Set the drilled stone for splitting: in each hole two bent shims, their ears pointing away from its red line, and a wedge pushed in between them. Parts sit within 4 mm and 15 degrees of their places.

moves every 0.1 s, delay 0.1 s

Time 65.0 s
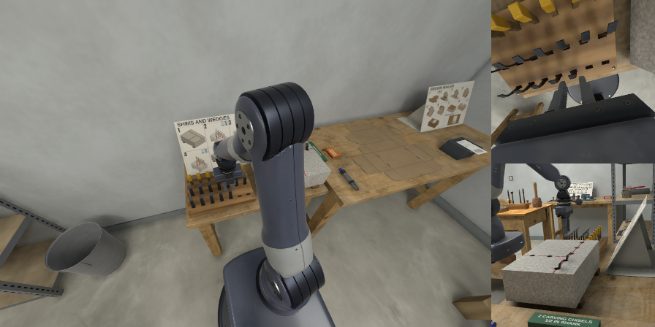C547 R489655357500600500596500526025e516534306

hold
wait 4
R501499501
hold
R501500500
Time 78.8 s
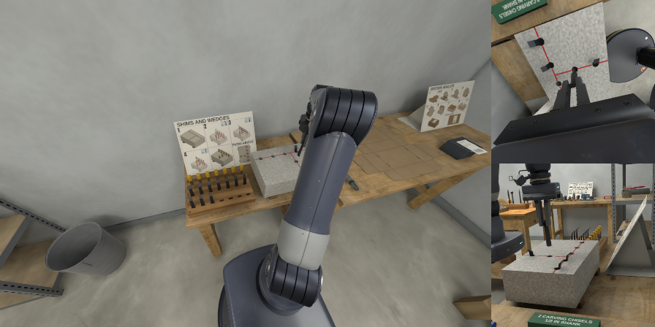C548 R575626398500600500527500404013e550541321

R499499499
hold
hold
hold
R500511499499501499500
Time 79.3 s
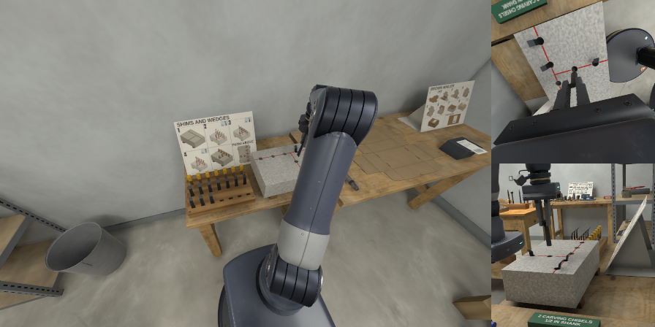C548 R575626397500600500527500404013e550541320

R500522498499502498500
R499524499
R499521499
R500526499
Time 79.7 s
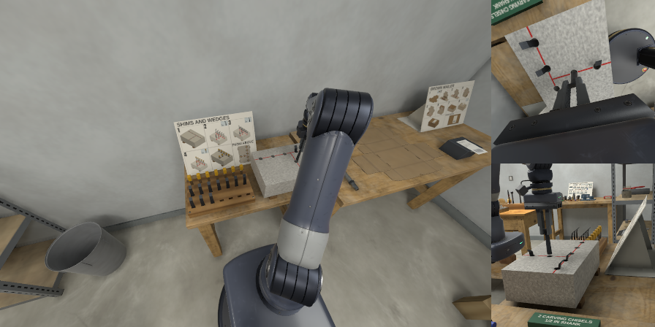C548 R574634397501600499526499403013e550542323

R501530500
R501530500
R501526499
R501518499
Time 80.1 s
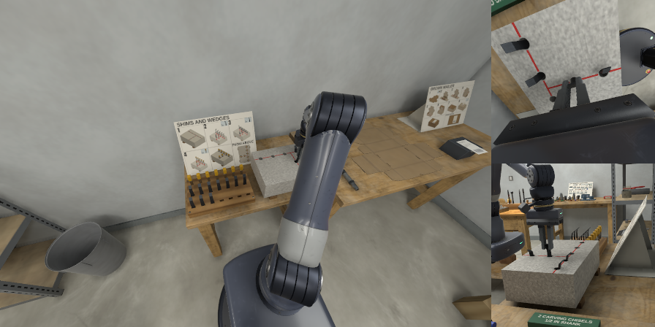C548 R575647397501600499526499403013e552546327

R500509500
R500503499
hold
R500499499
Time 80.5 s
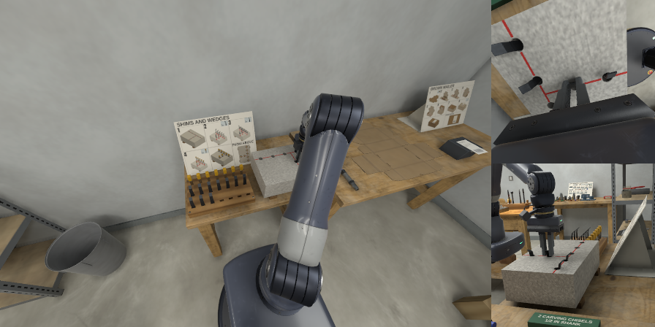C548 R575651397501600499526499403013e552548329

hold
R500499499500500500512
hold
hold
hold
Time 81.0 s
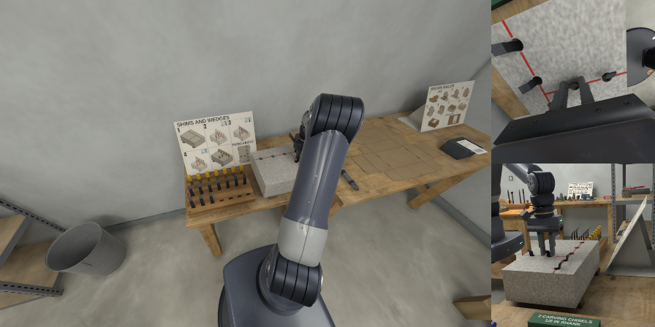C548 R575651397501600499526499403025e552548329

R500497500
R499484500
R495472497501499501500
R475478488501493502500
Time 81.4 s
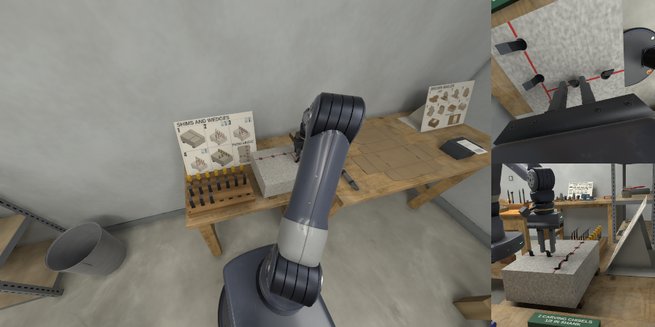C548 R574647397501600499526499403025e552547328

R453491479500487501500
R442498475500481500500
R441499474500477500500
R442500474500475500500
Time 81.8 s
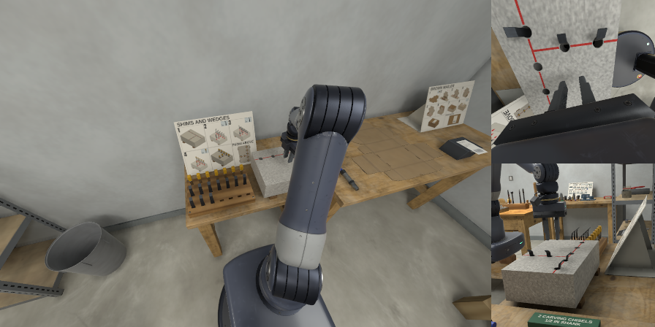C548 R555643389500600500547500412025e544539319

R442501474500474500500
R442502474500474501500
R441502474500475501500
R441503474499475500500
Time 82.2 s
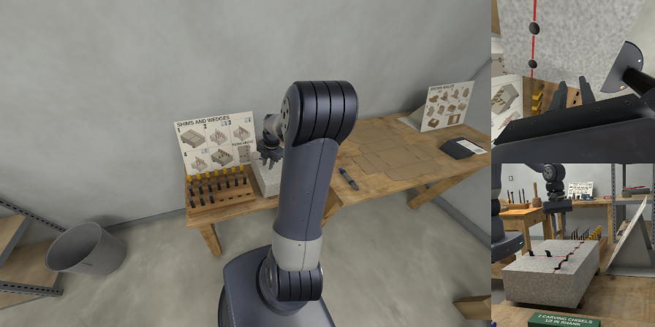C547 R529644378500600501577500436025e534534311

R442504474499475500500
R442504474500475501500
R443505475500475501500
R442506475500474501500
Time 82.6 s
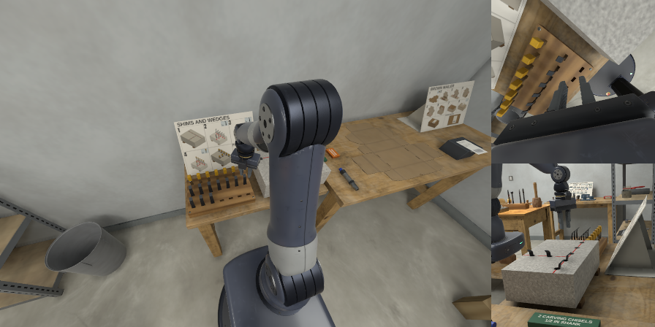C547 R504645367501600500595500469025e525532305

R442508475499474501500
R443510475499475501500
R444513476500476501500
R456515481500480501500
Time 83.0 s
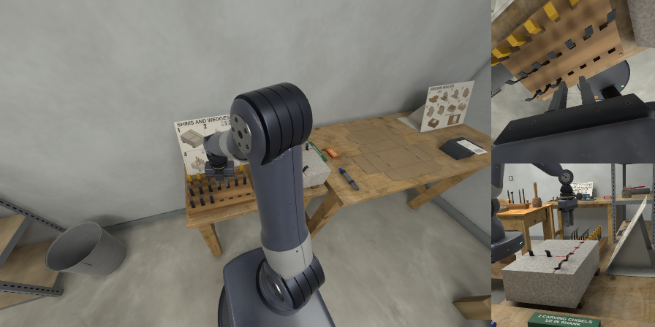C547 R479649356500600500600500508025e515533303

R470516488500485500500
R485511494500491500500
R496504498500497501500
hold
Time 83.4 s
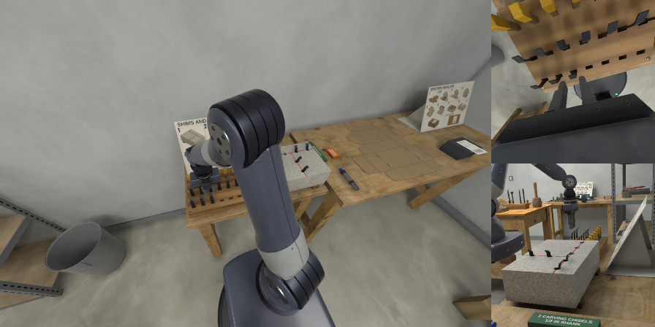C547 R468655351501600500596499527025e507536305

hold
hold
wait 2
R502500501
hold
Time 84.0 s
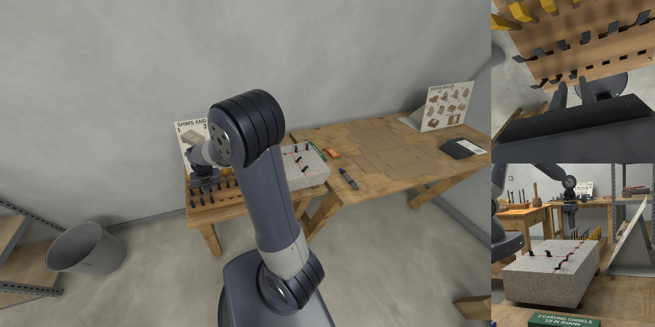C547 R468655351500600500596500527025e507536305

hold
hold
R501510500
R501520500
R501520500500501500500
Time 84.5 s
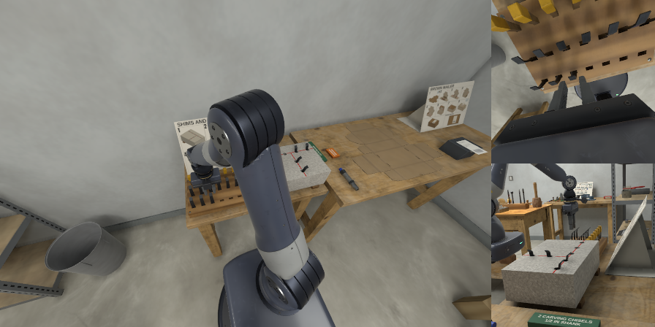C547 R468657352500600500596500527025e506537306

R501514500500501500474
R501507500
hold
hold
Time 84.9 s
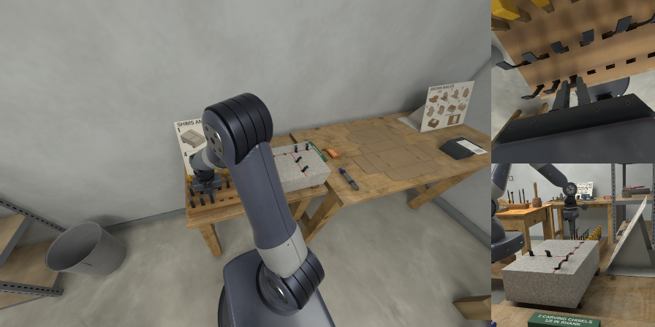C547 R468664352500600500597500526014e503540309

R501496500
R501479500
R503460501
R513450507
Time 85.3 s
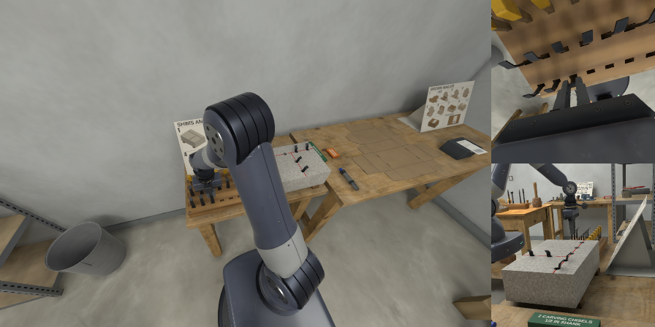C548 R468660352500600500597500526013e505538308

R526451516
R538459525500499500500
R545469529
R549476533
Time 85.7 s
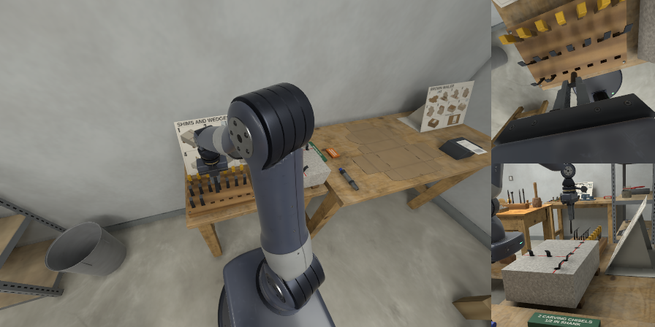C547 R478640358500600500596500526013e516532301

R550481533
R552484534
R553486535
R552489535
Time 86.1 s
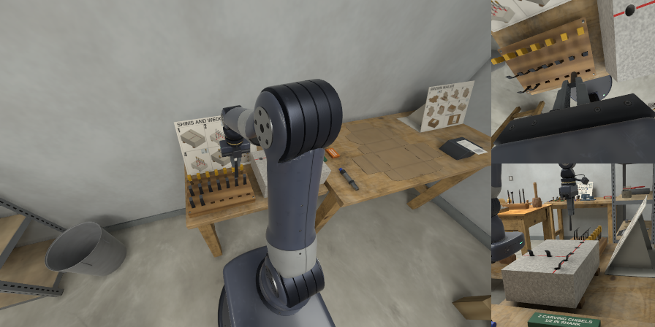C547 R499631373500600500596500526013e524531303

R552491536
R553493536
R554494535
R553495535
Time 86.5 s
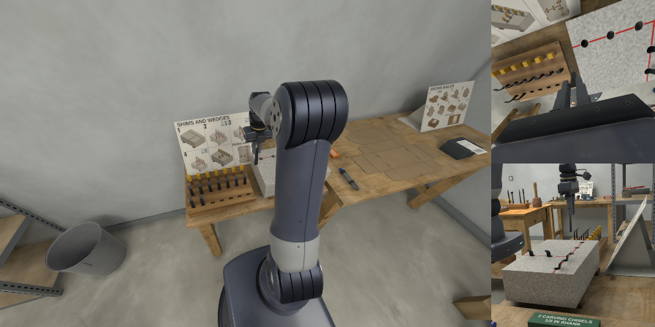C548 R522627388500600500596500526013e530534311

R552496535501499500500
R553498535
R552499534
R542500528500500499500
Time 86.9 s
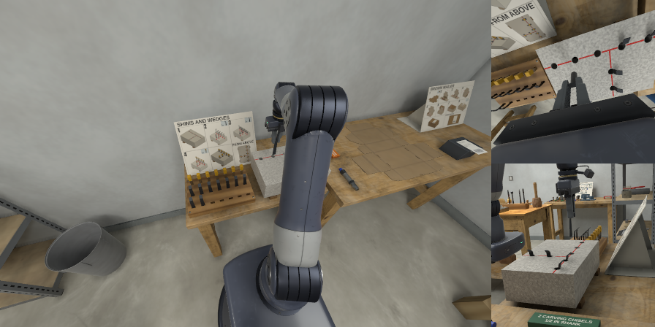C548 R545625404499600500596501527013e539541323

R531501521
R516501511
R505501503
hold
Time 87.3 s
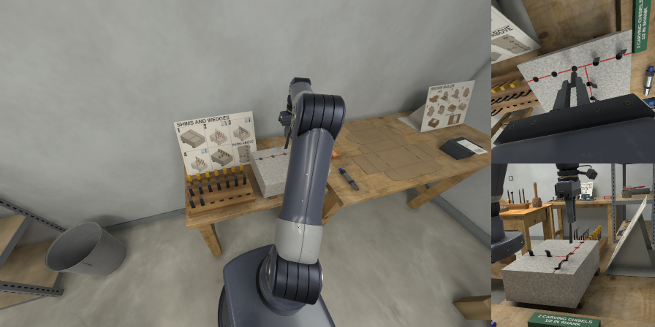C548 R559626413500600499596500527013e545549331

hold
hold
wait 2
R499499498
hold
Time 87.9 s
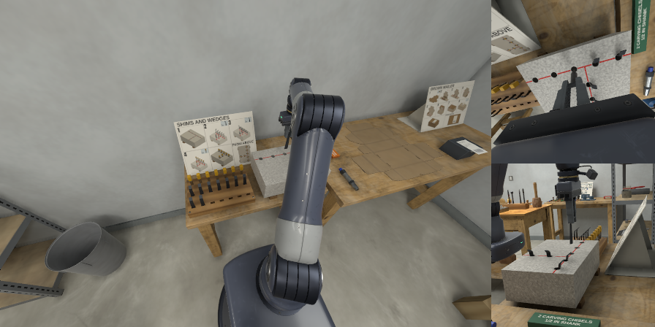C548 R559626413500600500596500527013e545549332

hold
hold
R500510498501501500500
R500521499501502499500
R500524499501502499500
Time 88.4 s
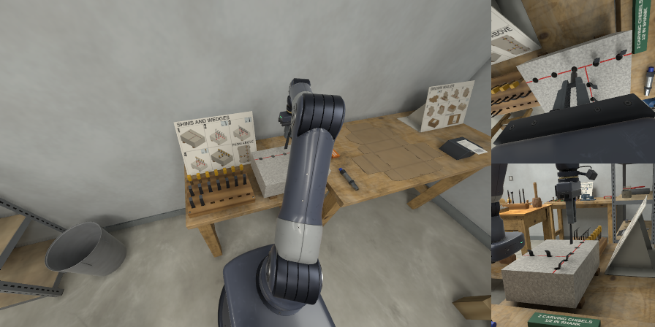C548 R559628413500600500596500527013e545548331

R500522499
R501526499
R500531500
R500531500
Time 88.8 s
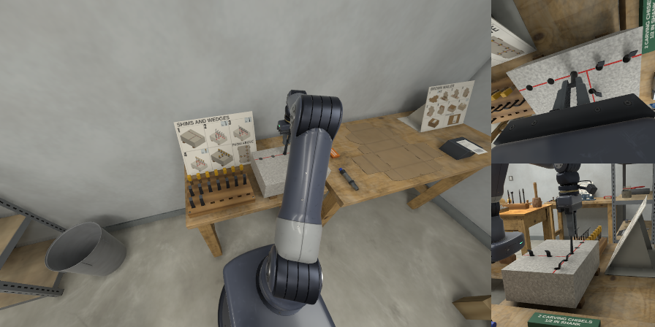C548 R559639413501600501597499525013e545551334

R500526500
R500517500
R500509499
R500503499
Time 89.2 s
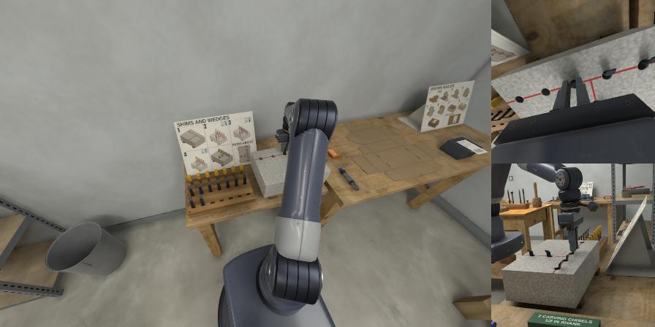C548 R559650413501600501597499525013e545554337

hold
hold
R500499499500500500512
hold
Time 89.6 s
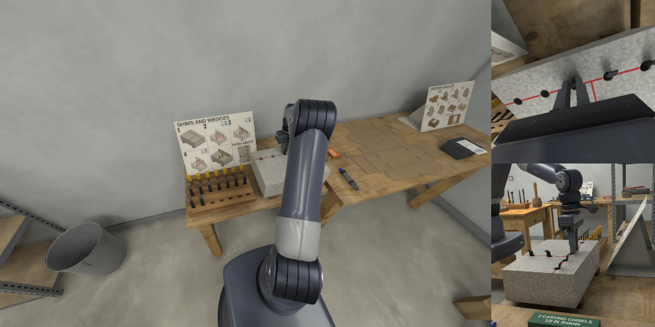C548 R559651413501600501597499525013e545555338

hold
hold
R500491499
R500476499499500501500
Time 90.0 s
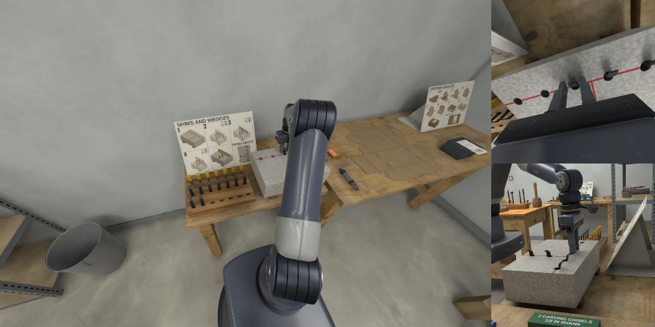C548 R559651413501600501597499525025e545555338

R488473491
R465484476
R449495466
R444499464
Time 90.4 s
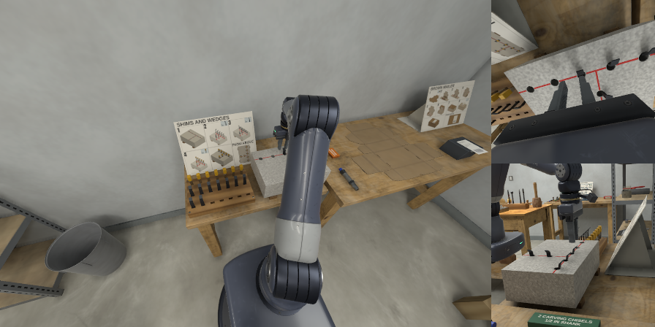C548 R552643409500600500597500525025e542549332

R445500464
R445501464
R446501464
R445502464
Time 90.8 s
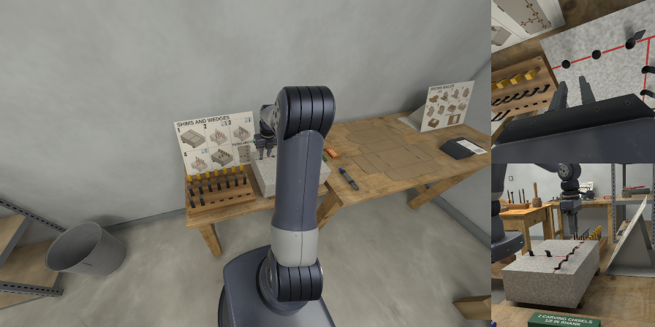C548 R527643393501600500597499525025e531540321

R445503464
R446503464499499501500
R446503465
R445504464
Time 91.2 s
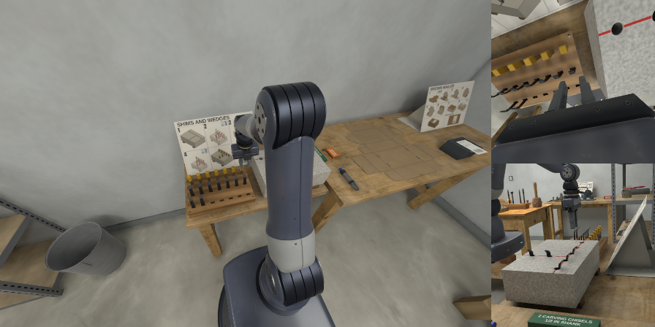C547 R503644378501600500597499526025e523536312

R445506465
R446507465
R446509464
R446511465
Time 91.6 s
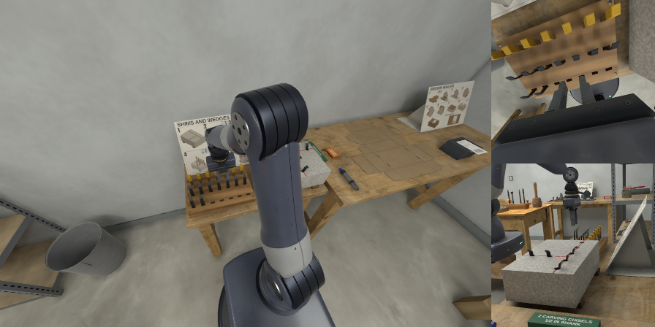C547 R479647363501600500597499526025e514535306

R453514470
R465517478
R479514486
R492507494
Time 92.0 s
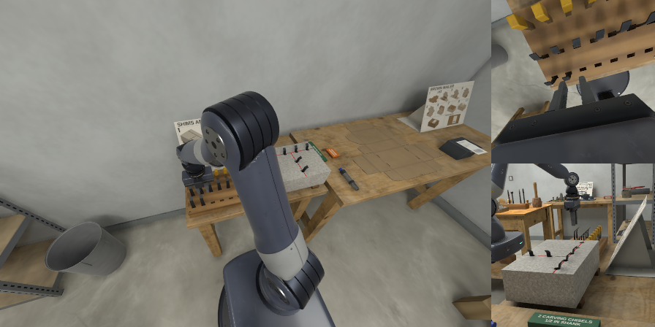C547 R459653350501600500597499526025e503537304

hold
hold
hold
hold
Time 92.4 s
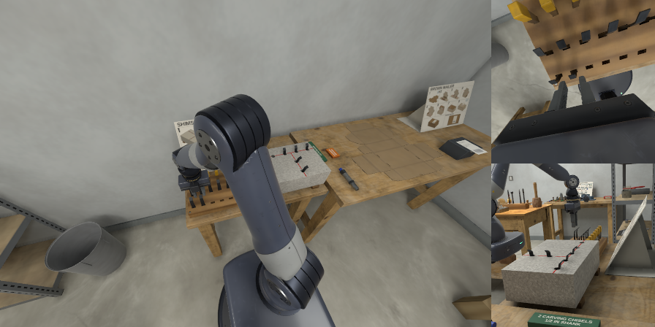C547 R457655348500600500597500526025e501538304

hold
R501499501
R502499501
R502500501
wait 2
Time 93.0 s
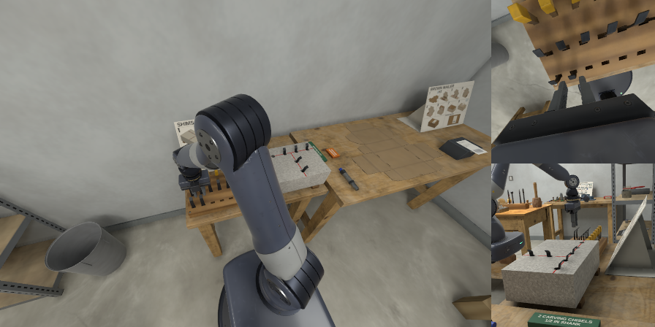C547 R457655349500600500597500526025e501538305

hold
R500510499
R500520499
R500521500
R501515500500500500474
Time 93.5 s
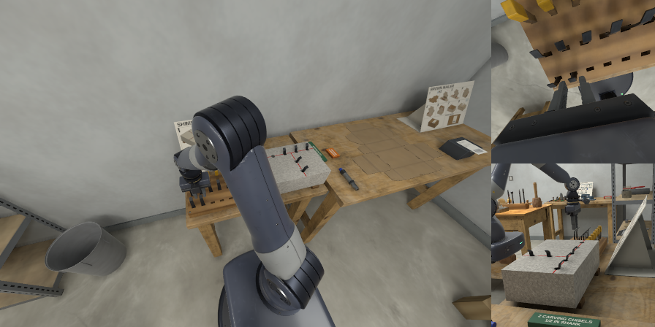C547 R457659349500600500597500526025e499540307

R501507499
hold
hold
R501496500
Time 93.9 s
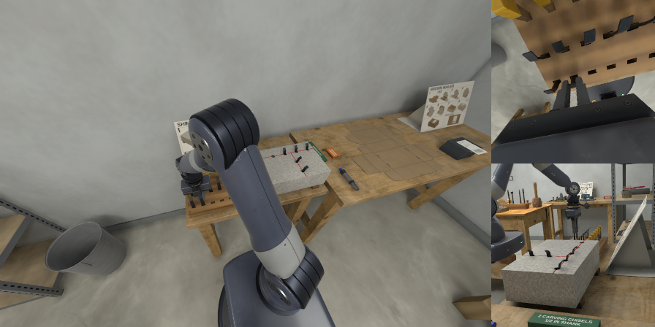C547 R457664349500600500597500526014e497542308

R501479500
R503460501
R513451507
R524452515
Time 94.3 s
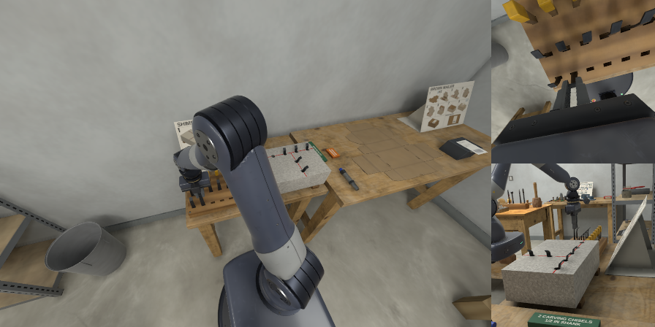C547 R457655349500600500597500526013e502538305

R535459524
R542468529
R546475532
R547479533
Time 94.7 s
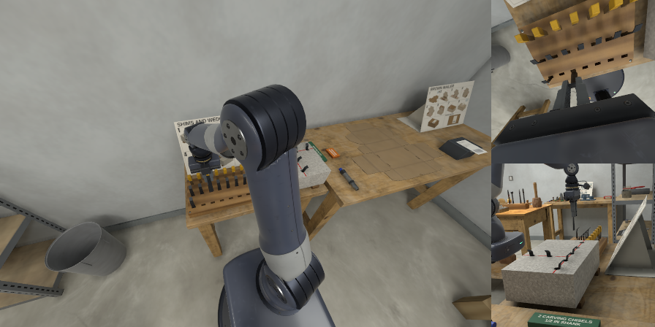C547 R471637358500600500597500526013e513533301

R548484533
R550486534501499500500
R549488534
R549490534
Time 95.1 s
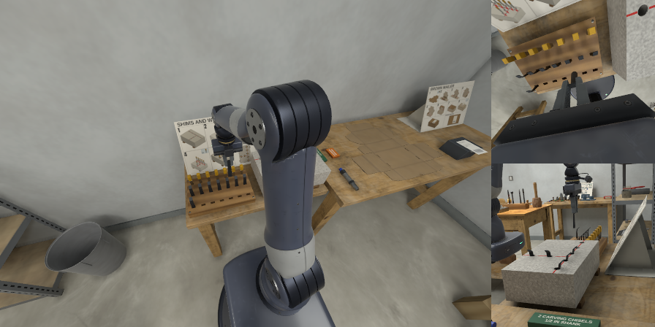C547 R492630373499600500596501527013e521532303

R550492535500500499500
R550494534
R550495535
R549496534
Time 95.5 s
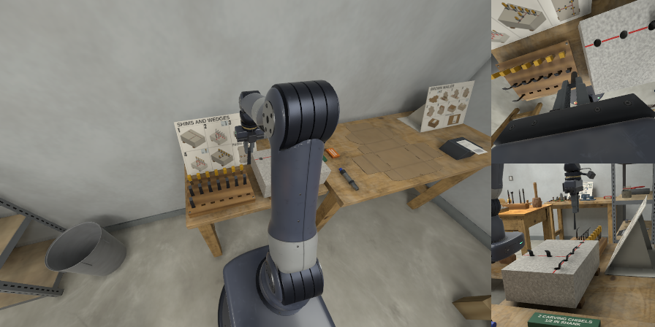C548 R513626388500600499596501527013e528535311

R550498534
R549499533
R540500527
R530501520
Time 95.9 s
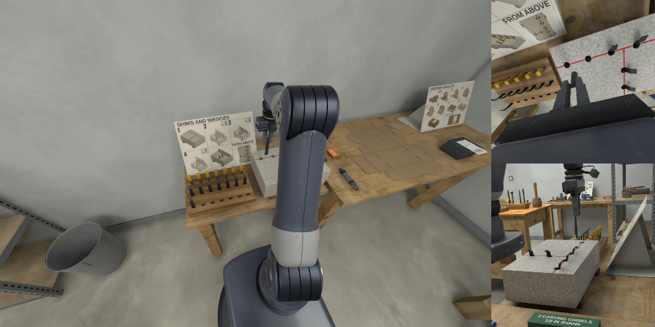C548 R534625403500600499596501527013e535541322

R516501511
hold
hold
R499499498501499500500
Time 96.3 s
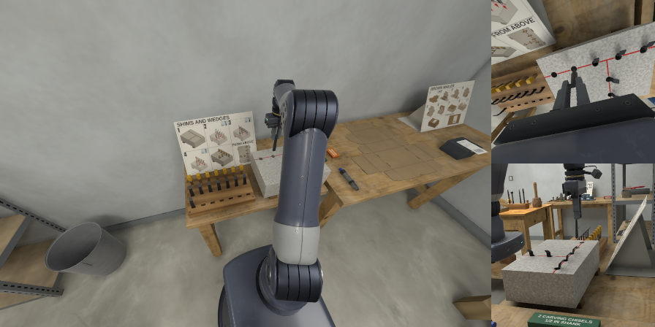C548 R543626409500600499596500527013e538544327

R500500499
R500500499500500500500
R500501499
R500511499
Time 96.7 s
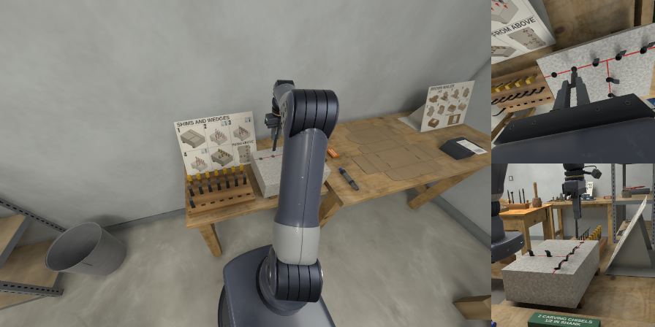C548 R543626409500600500596500527013e538544327

R499521499500501500500
R499524499
R500522500
R501525500
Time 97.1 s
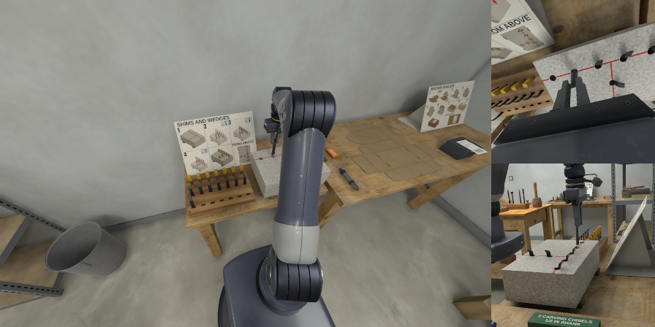C548 R542633409500600500596500527013e538546329

R500530499
R500530499
R500527500
R500517500
